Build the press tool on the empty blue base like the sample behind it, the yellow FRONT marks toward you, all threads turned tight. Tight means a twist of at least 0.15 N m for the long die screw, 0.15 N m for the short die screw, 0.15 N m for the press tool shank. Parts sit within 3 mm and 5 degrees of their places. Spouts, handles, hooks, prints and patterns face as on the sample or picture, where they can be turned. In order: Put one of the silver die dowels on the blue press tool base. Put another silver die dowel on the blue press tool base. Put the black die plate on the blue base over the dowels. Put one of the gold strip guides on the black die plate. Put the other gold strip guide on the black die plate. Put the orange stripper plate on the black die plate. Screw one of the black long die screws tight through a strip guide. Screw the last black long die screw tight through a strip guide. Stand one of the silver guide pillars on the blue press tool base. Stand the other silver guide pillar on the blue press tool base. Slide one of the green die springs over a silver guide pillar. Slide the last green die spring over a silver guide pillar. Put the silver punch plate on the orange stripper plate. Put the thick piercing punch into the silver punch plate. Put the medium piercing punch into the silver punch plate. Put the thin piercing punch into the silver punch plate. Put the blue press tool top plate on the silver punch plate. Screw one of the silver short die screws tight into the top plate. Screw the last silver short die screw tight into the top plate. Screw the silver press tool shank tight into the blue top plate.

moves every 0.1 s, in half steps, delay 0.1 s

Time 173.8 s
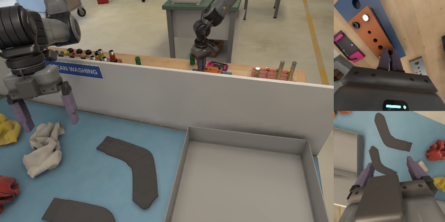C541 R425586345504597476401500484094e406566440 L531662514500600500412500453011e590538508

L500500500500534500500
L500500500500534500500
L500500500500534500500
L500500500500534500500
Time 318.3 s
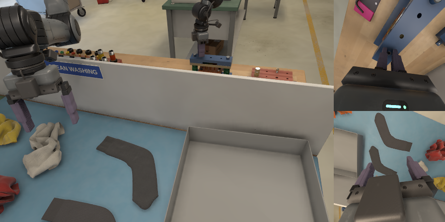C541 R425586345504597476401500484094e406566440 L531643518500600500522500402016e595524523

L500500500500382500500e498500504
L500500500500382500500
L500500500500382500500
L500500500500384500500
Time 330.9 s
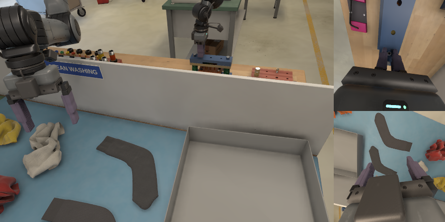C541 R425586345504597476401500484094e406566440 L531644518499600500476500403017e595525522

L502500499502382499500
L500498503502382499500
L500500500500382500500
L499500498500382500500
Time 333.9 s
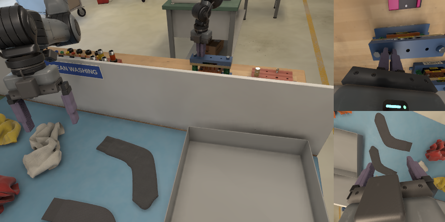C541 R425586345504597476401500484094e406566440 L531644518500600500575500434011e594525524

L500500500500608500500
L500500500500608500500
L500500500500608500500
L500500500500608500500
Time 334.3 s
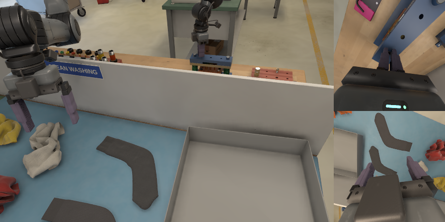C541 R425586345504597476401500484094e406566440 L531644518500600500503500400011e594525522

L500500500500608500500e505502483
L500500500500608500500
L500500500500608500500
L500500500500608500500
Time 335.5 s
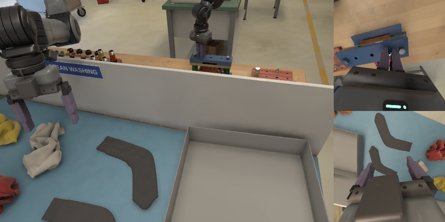C541 R425586345504597476401500484094e406566440 L531644518500600500432500574011e595526516

L500500500500526500500
hold
hold
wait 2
L500500500500482500500
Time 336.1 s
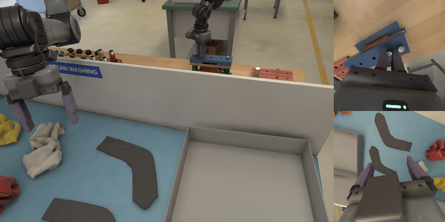C541 R425586345504597476401500484094e406566440 L531644518500600500446500584017e595526516

L500500500500462500500
L500500500500428500500
L500500500500398500500
L500500500500386500500
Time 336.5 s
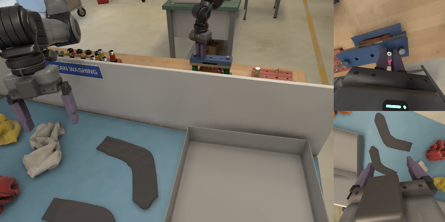C541 R425586345504597476401500484094e406566440 L531644518500600500423500563017e595526517

L500500500500382500500
L500500500500382500500e500498503
L500500500500382500500
L502500499499382498500
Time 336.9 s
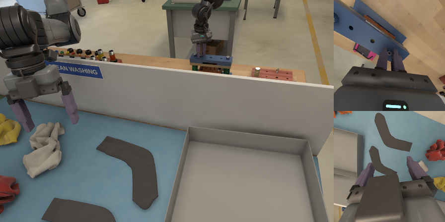C541 R425586345504597476401500484094e406566440 L531644518500600500402500481017e595526518

L500500500500382500500
L500500500500382500500
L502500499500382500500
L500500500500382500500
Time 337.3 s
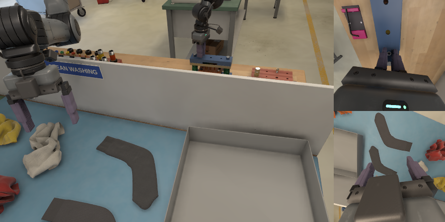C541 R425586345504597476401500484094e406566440 L531644518500600500454500411017e595525520

L500500500500382500500
L500500500500382500500
L500500500500382500500
L500500500500382500500
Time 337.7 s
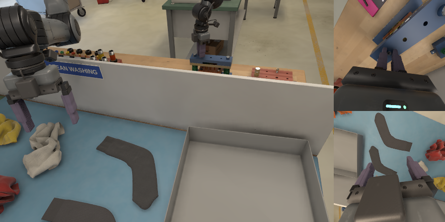C541 R425586345504597476401500484094e406566440 L531644518500600500541500409017e594525523

L500500500500382500500
L500500500500382500500e500500503
L500500500500382500500
L499500498500382500500
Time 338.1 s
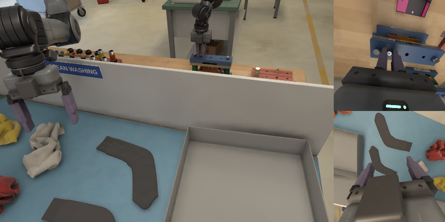C541 R425586345504597476401500484094e406566440 L531644518500600500597500475017e594525525

L498500501501382502500
L500500500500382500500
L503500500500388500484
L500500500500416500500
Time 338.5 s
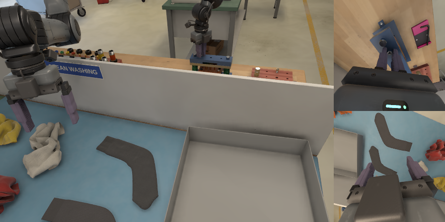C541 R425586345504597476401500484094e406566440 L531644518500600500580500560017e593524527

L500500500500448500500
L500500500500474500500
hold
hold
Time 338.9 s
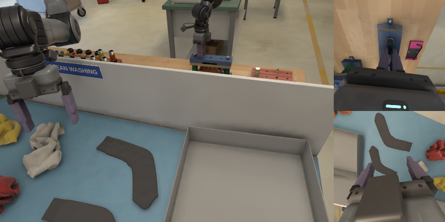C541 R425586345504597476401500484094e406566440 L531644518500600500545500589011e593524529

hold
hold
L500500500500516500500
L500500500500538500500
L500500500500572500500
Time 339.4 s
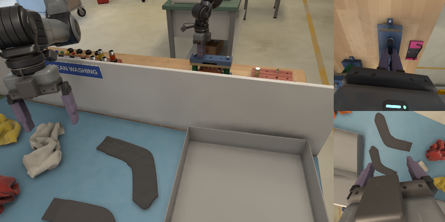C541 R425586345504597476401500484094e406566440 L531644518500600500549500587011e593524529

L500500500500602500500
L500500500500616500500
L500500500500618500500
L500500500500618500500
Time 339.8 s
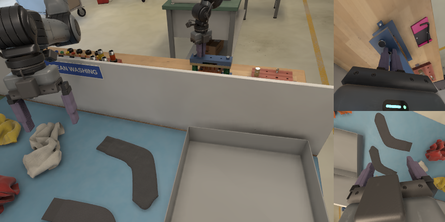C541 R425586345504597476401500484094e406566440 L531644518500600500594500535011e593524527

L500500500500618500500
L500500500500618500500e505502481
L500500500500618500500
L500500500500616500500
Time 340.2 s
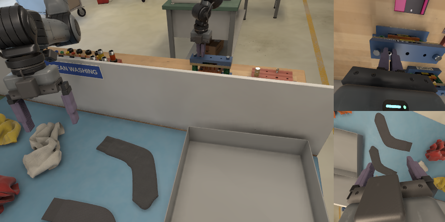C541 R425586345504597476401500484094e406566440 L531644518500600500586500449011e594525524

L500500500500616500500
L500500500500618500500
L500500500500618500500
L500500500500618500500
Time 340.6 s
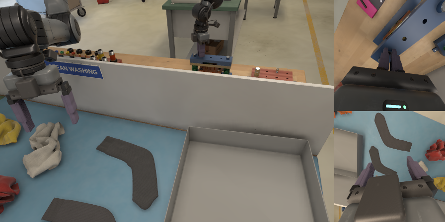C541 R425586345504597476401500484094e406566440 L531644518500600500514500401011e595525522

L500500500500612500500
L500500500500584500500
L500500500500554500500
L500500500500540500500
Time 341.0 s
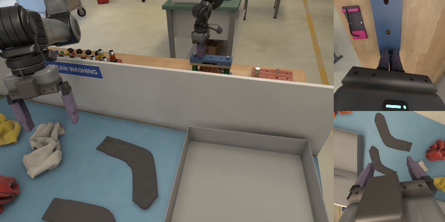C541 R425586345504597476401500484094e406566440 L531644518500600500440500420011e595525520

L500500500500534500500
L500500500500532500500
L500500500500534500500
L500500500500534500500
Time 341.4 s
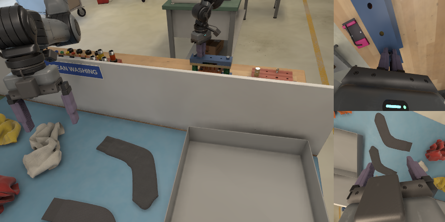C541 R425586345504597476401500484094e406566440 L531644518500600500420500440011e595526520

L500500500500534500500
L500500500500534500500
L500500500500536500500
L500500500500536500500
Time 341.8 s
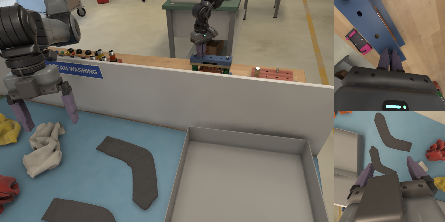C541 R425586345504597476401500484094e406566440 L531644518500600500408500461011e595526519

L500500500500534500500
L500500500500534500500
L500500500500532500500
L500500500500520500500
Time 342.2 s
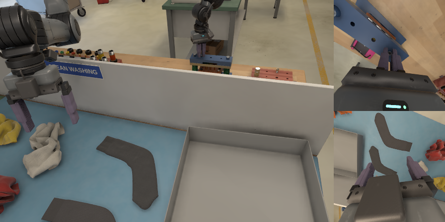C541 R425586345504597476401500484094e406566440 L531644518500600500401500485012e595526518

L500500500500508500500
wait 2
L500500500500502500510
L500500500500502500505
hold
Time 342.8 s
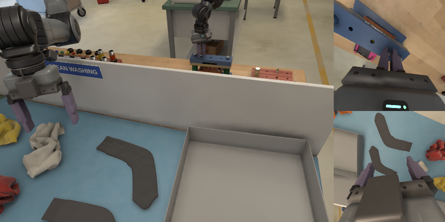C541 R425586345504597476401500484094e406566440 L531644518500600500400500494012e595526518

L500500500500500500500
hold
hold
hold
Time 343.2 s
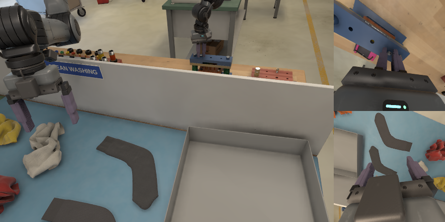C541 R425586345504597476401500484094e406566440 L531644518500600500400500494017e595526518

hold
L500488500
L502472499500498500500
L514454499500490500500
L532444498500476500508
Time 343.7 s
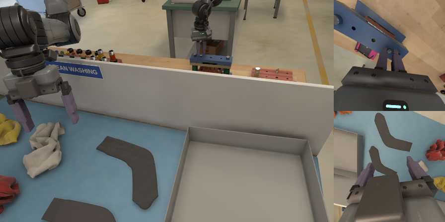C541 R425586345504597476401500484094e406566440 L532640518500600500400500493017e596524518

L560458496500454500500
L585482494500434500500
L597504494500424500500
L599518493500422500500
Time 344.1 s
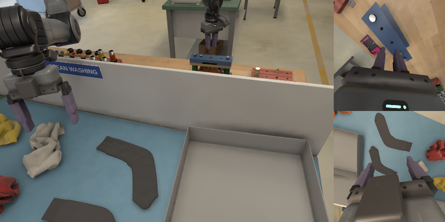C541 R425586345504597476401500484094e406566440 L546633517500600500411500455025e601508517

L601526492500420500500
L601526492500420500500
L600526495500420500500
L602526493500420500500
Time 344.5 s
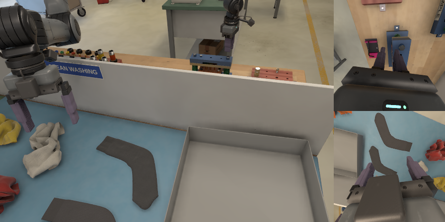C541 R425586345504597476401500484094e406566440 L569638515500600500452500412025e602500516

L601526492500420500500
L601526492500420500500
L599528493500422500500
L600526495502422499500
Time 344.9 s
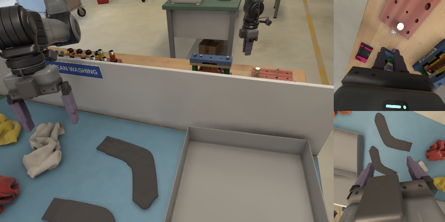C541 R425586345504597476401500484094e406566440 L591644513500600499511500401025e602499515

L599526493502420499500
L598528491500420500500
L596530493500422500500
L592534494500426500500
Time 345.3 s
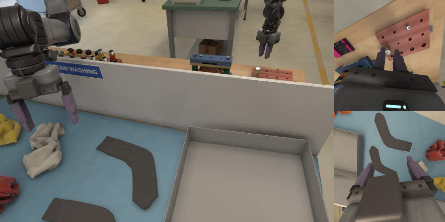C541 R425586345504597476401500484094e406566440 L613651512499600500566500425025e602505515

L580540495500438500500
L566546496502450499500
L543544496500466497500e483564488
L523538497499480498500e484552487
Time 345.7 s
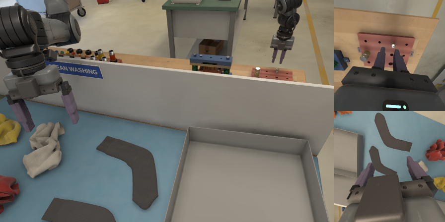C541 R425586345504597476401500484094e406566440 L629660511499600500592501460025e599518514

L513528500500490500500
L507520502502496499500
L503512500
L502508499
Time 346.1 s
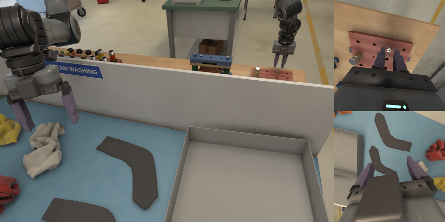C541 R425586345504597476401500484094e406566440 L632665511499600500594501467025e596527512

hold
L500500500
hold
hold
L500508500
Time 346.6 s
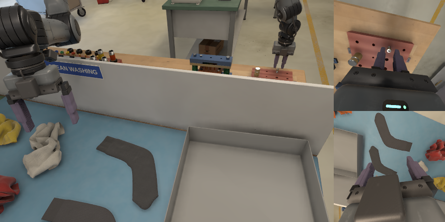C541 R425586345504597476401500484094e406566440 L632666511500600500594500466025e595528511

L500516500
L497520500
L500516500
L500510500
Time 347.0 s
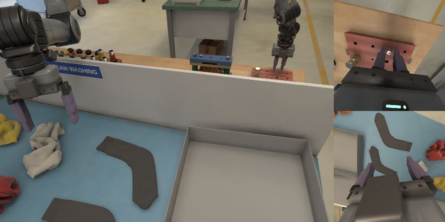C541 R425586345504597476401500484094e406566440 L631669511500600500594500466025e594532511

L500504500
L500502500
L500502500500500500475
hold
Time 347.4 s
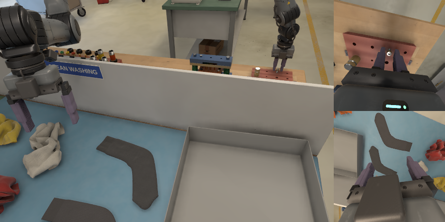C541 R425586345504597476401500484094e406566440 L632670511500600500594500466025e593534511

hold
hold
hold
hold
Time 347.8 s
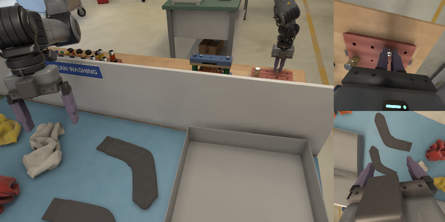C541 R425586345504597476401500484094e406566440 L632670511500600500594500466012e593534511

hold
hold
L500486500
L500470500
L503448500
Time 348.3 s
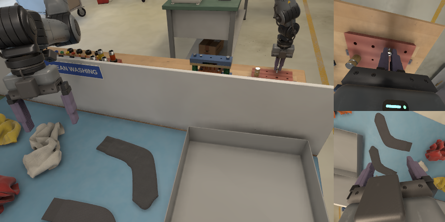C541 R425586345504597476401500484094e406566440 L631668511500600500594500466011e593532511

L494436499500496500500
L467438500500480500500
L436448500498462501500
L415456496498452501500
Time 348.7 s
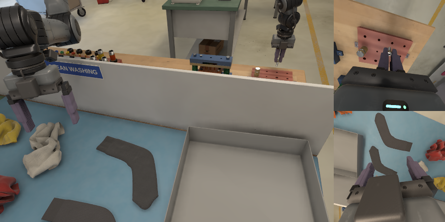C541 R425586345504597476401500484094e406566440 L627656511500600500597500477011e599516513

L408458496498446501500
L403460497498444501500
L401460497498442501500
L399460498500440503500
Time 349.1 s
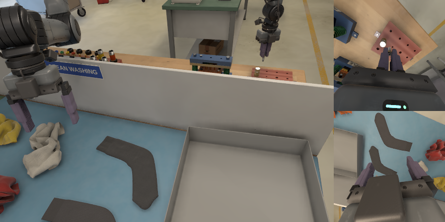C541 R425586345504597476401500484094e406566440 L606646510501600499598499518011e602502514

L399458498500442503500
L401458497500442503500
L401460497498440501500
L402462499500442500500
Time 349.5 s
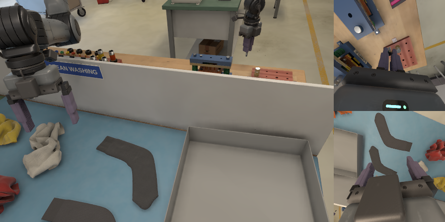C541 R425586345504597476401500484094e406566440 L584637509500600499581501559011e603494514

L402464499501442502500
L408474496500444503500
L416490497498450501500
L438510498500464500500
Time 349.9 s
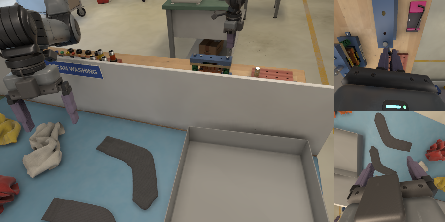C541 R425586345504597476401500484094e406566440 L564630509500600499548501588011e603492514

L460522498500478500500
L482524499500488500500
L493520501
L500514500
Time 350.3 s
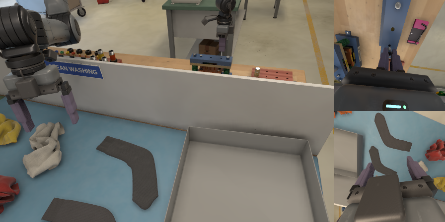C541 R425586345504597476401500484094e406566440 L556634509500600499534501594011e602501515

hold
L500502500
hold
hold
hold
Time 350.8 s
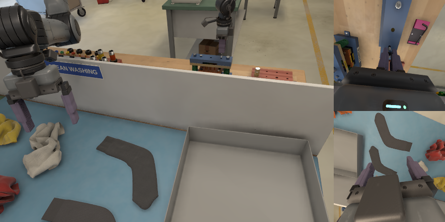C541 R425586345504597476401500484094e406566440 L556636509500600499534501594011e602503515

L500506500
L500510500
L500510500
L502510499
L502508499
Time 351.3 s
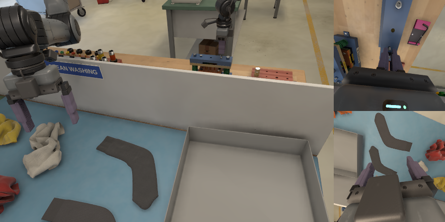C541 R425586345504597476401500484094e406566440 L556637509500600499534501594011e602504515

hold
hold
L500500500
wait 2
L500508500
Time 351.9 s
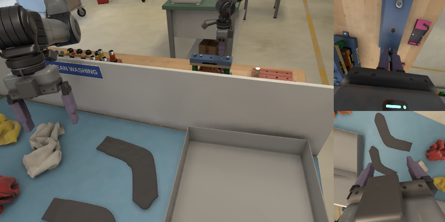C541 R425586345504597476401500484094e406566440 L556638509500600499534501594011e602505516

L500516500503500500500
L497520500
L497518500
L501516502
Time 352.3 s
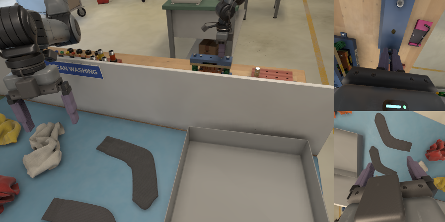C541 R425586345504597476401500484094e406566440 L556642509500600500534500594011e601508516

L501512502
L500506500
hold
hold
L500504500500516500500
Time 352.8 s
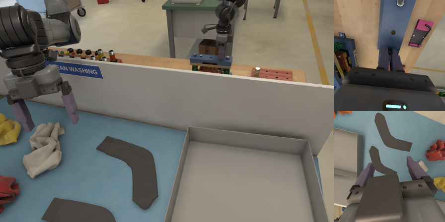C541 R425586345504597476401500484094e406566440 L556644509500600500534500594011e601510516

L500504500500538500500
L500504500500570500500
L500504500500600500500
L500504500500614500500
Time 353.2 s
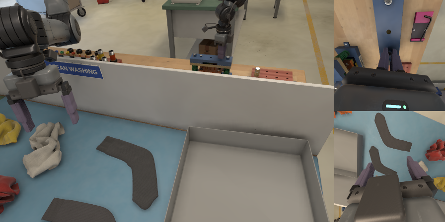C541 R425586345504597476401500484094e406566440 L556644509500600500560500580011e601510516

L500502500500616500500
L500502500500616500500
L500502500500616500500
L500502500500616500500
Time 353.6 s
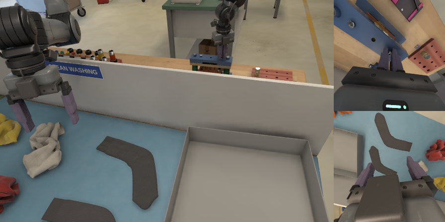C541 R425586345504597476401500484094e406566440 L556644509500600500600500507011e601510516

L500502500500616500500
L500502500500616500500
L500502500500616500500
L500502500500616500500
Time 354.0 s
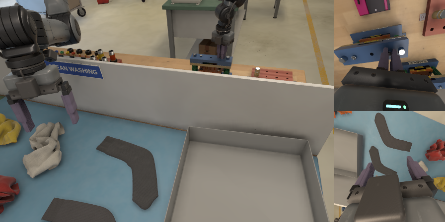C541 R425586345504597476401500484094e406566440 L556644509500600500569500428011e601510515

L500502500500616500500e501502492
L500502500500616500500
L502502499500616500500
L502502499500616500500
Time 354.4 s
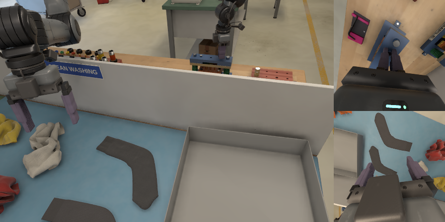C541 R425586345504597476401500484094e406566440 L556644509500600500489500401011e601510514

L502502499500616500500
L502502499500616500500
L502502499500616500500
L502502499500616500500
